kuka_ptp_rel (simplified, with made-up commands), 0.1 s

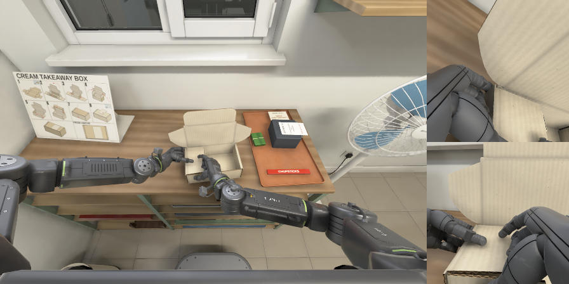R joints 31 29 -80 110 -33 -50 123, 448 60 845, 34 68 -65, 93 -14 34, 47, tips 13 -1 104, 12 81 105, 5 36 62, -8 34 55, -18 33 50. L joints 67 50 -114 101 140 21 30, 512 100 835, 16 -92 -35, -89 -29 36, 55, tips 13 6 104, 13 -86 105, 5 -37 62, -8 -34 55, -18 -33 50. Torso joints 740. Base. Head 0 52. Camera 129 1 1403, 62 0 -78, 0 -100 0

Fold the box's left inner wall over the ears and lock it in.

R: PTP_REL {A1 1.91, A2 0.18, A3 -0.26, A4 -0.33, A5 6.53, A6 0.58, A7 -1.40}
R: GRIP(48.1)
R: SET_thumb({thumb_x -0.8, thumb_y -1.1, thumb_z 0.0})
L: GRIP(53.3)
